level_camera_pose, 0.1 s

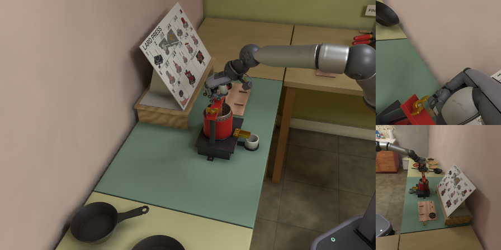R 49 701 940, -9 100 1, -99 -9 13, 0, tips 19 38 69, 14 41 105, 5 37 64, -8 33 58. Base. Camera 943, -3 65 76, 100 5 0
R512675485491600501401491513000t500500500i500500500m500500500r500500500 B500500500

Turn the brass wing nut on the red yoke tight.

R510678482498600501401498513000t500500499m500500498r500500498
